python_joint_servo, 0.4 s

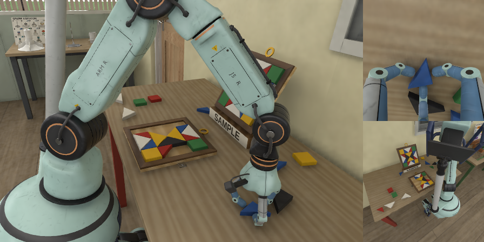R joints 35 18 113 10 40 -108, 342 -255 824, 0 0 -100, 42 91 0, 38, tips 0 -27 133, 24 13 133, -24 13 132. Torso joints 155. Base. Camera -18 -606 1323, 36 81 -47, 92 -39 2
arm.servo_j([0.619, 0.314, 1.969, 0.178, 0.701, -1.879])
arm.gripper.move(0.038)
arm.move_thumb(0.000, -0.027, 0.133)
arm.move_index(0.024, 0.013, 0.133)
arm.move_middle(-0.024, 0.013, 0.132)
torso.move(0.155)
base.move(0.000, 0.000, 0.000)

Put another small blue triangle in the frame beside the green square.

arm.gripper.move(0.028)
arm.move_thumb(0.000, -0.023, 0.132)
arm.move_index(0.020, 0.011, 0.132)
arm.move_middle(-0.020, 0.011, 0.132)
